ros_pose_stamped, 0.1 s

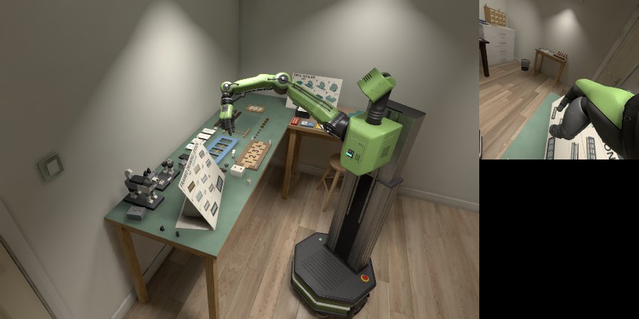R 480 -481 344, -6 29 -95, 77 63 14, 19, tips 15 23 124, 15 70 125, 7 43 74, -10 40 66. Base. Camera 1194 611 1072, -47 -67 -57, -83 56 2
pose: {position: {x: 0.4804, y: -0.4809, z: 0.3440}, orientation: {x: -0.416, y: -0.897, z: -0.120, w: 0.091}}
gripper: {position: 0.0185}
thumb: {thumb_x: 0.0151, thumb_y: 0.0234, thumb_z: 0.1244}
index: {index_x: 0.0151, index_y: 0.0704, index_z: 0.1255}
middle: {middle_x: 0.0066, middle_y: 0.0434, middle_z: 0.0738}
ring: {ring_x: -0.0098, ring_y: 0.0400, ring_z: 0.0656}
base: {forward: 0.0000, left: 0.0000, turn_left: 0.000}

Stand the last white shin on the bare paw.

pose: {position: {x: 0.4812, y: -0.4789, z: 0.3447}, orientation: {x: -0.416, y: -0.897, z: -0.120, w: 0.091}}
gripper: {position: 0.0187}
thumb: {thumb_x: 0.0152, thumb_y: 0.0232, thumb_z: 0.1244}
index: {index_x: 0.0150, index_y: 0.0703, index_z: 0.1255}
middle: {middle_x: 0.0065, middle_y: 0.0430, middle_z: 0.0736}
ring: {ring_x: -0.0099, ring_y: 0.0398, ring_z: 0.0649}
base: {forward: -0.0397, left: 0.0015, turn_left: -0.083}
